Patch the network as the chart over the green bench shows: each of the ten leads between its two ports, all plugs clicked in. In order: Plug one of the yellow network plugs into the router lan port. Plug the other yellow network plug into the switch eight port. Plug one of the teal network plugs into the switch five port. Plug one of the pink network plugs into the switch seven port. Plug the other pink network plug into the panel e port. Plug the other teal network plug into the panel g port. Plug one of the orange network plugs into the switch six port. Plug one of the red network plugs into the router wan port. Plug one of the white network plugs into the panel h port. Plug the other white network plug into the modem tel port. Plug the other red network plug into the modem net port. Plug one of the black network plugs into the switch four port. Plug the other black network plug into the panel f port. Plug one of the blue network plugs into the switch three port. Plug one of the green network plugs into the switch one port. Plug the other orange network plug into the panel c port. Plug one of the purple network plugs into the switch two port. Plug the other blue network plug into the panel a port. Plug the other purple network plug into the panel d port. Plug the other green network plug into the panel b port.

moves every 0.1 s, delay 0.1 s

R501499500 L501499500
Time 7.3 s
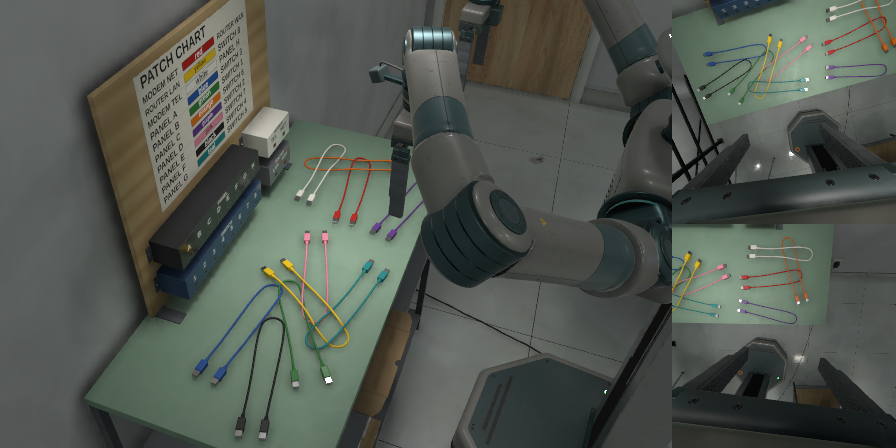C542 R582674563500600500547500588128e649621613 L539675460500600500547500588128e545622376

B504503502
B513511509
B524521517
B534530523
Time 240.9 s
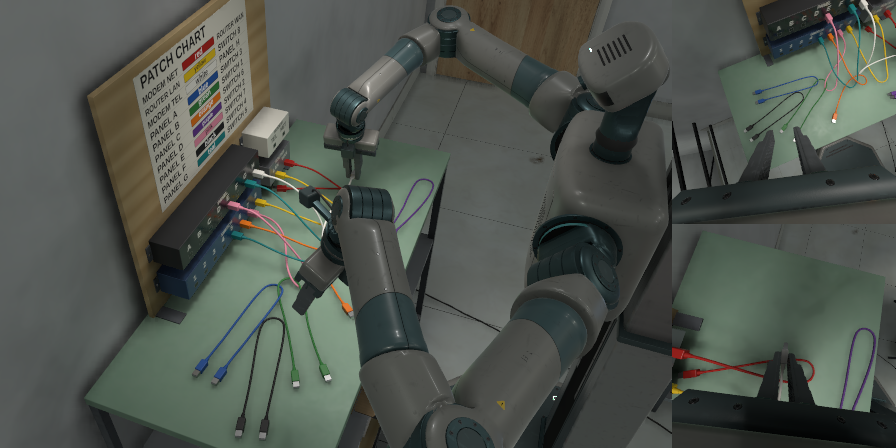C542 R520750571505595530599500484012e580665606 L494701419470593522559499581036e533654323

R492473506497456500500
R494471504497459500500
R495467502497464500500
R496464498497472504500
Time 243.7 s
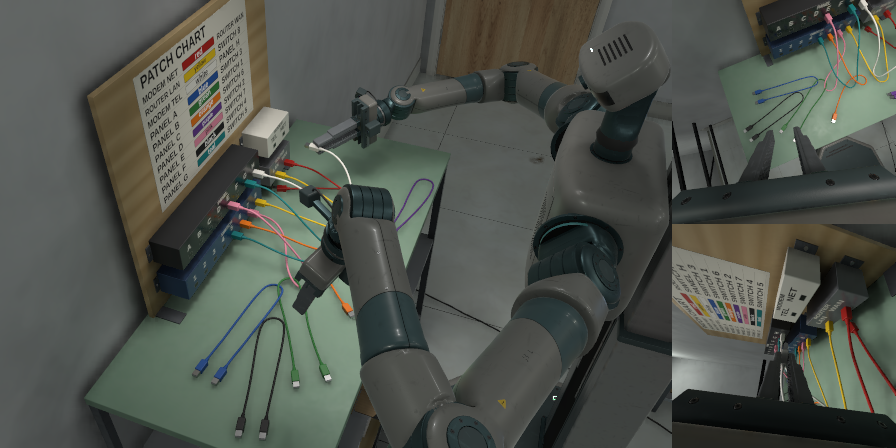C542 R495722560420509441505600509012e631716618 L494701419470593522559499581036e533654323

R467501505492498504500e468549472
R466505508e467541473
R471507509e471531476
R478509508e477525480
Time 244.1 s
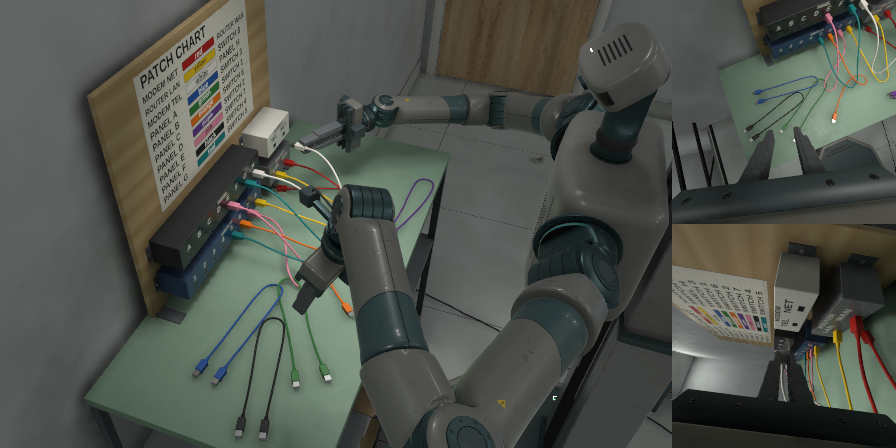C542 R484723562421500438500600500012e621730609 L494701419470593522559499581036e533654323

R486509505e484519484
R491507503e489514488
Re493510491
hold
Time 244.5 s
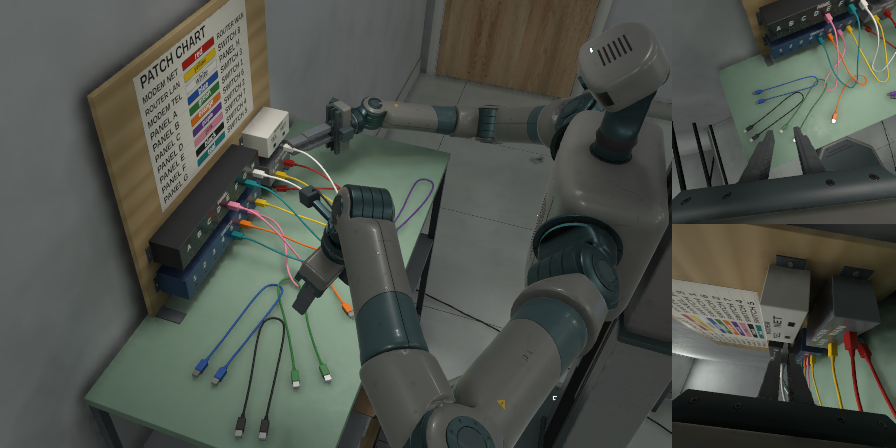C542 R479726564421500438500600500012e617735605 L494701419470593522559499581036e533654323

R500500501
hold
hold
hold
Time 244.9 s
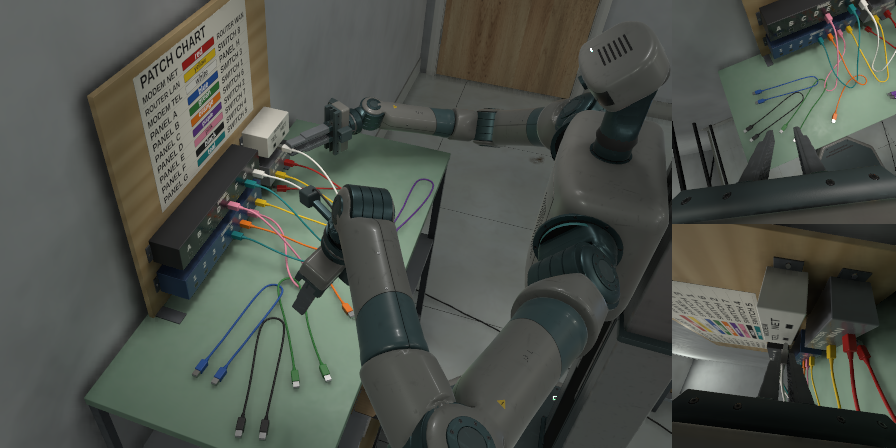C542 R479726564421500439500600500012e617736604 L494701419470593522559499581036e533654323

R499499501
R496498502
R493498503
R492498503
R492499502
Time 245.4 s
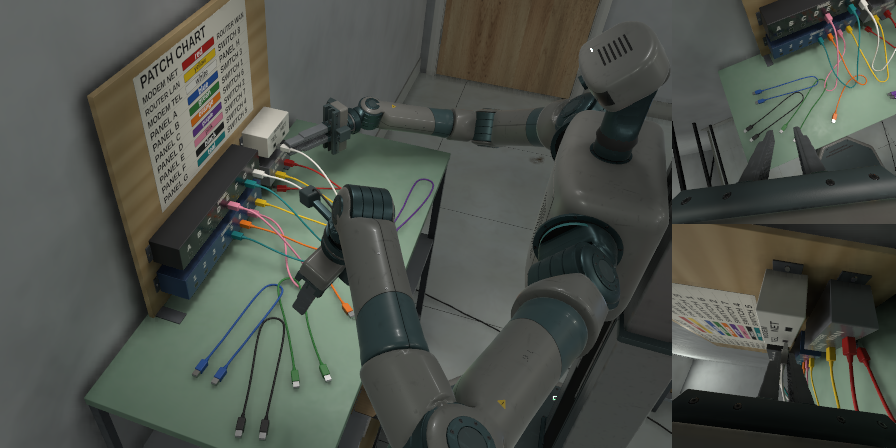C542 R477726564421500438500600500012e615736604 L494701419470593522558499581036e533654323

R494499502
R496500503
hold
hold
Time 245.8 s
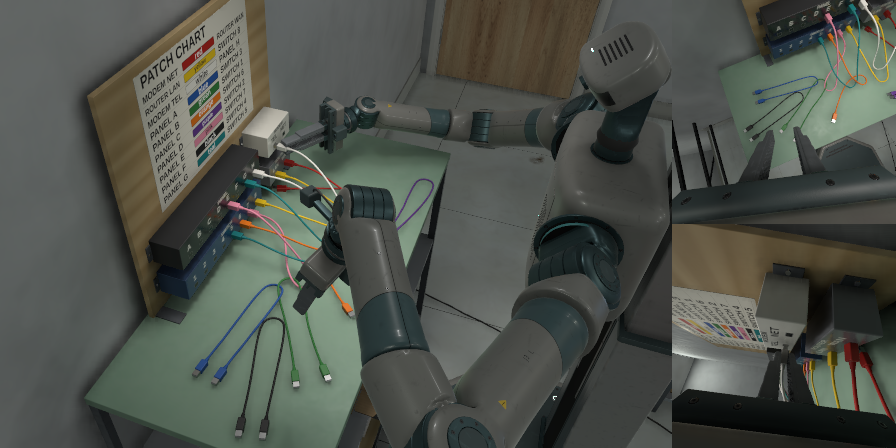C542 R476726565422500438500600500012e613736603 L494701419470593522559499581036e533654323

R499500502
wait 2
R498500502
R496500503
R493500504
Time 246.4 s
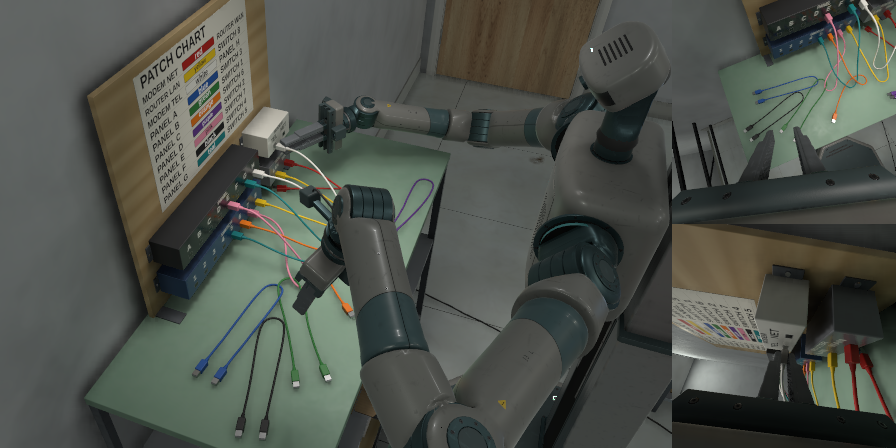C542 R475726565422500438500600500012e612736603 L494701419470593522559499581036e533654323

R491499504
R490499505
R489499505
hold
